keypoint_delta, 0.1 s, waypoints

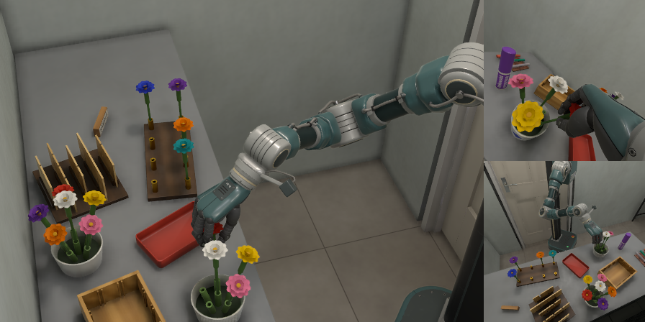R -58 1158 929, -14 97 -21, -81 -24 -53, 6, tips 16 35 124, 21 55 125, 4 57 126, -13 51 122, -28 53 109. Base. Camera 1318, 0 71 71, 100 0 0

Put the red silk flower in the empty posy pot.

R500516493498499501506502506t499501500i500500500m500499499r500500500l500501500 B500500500
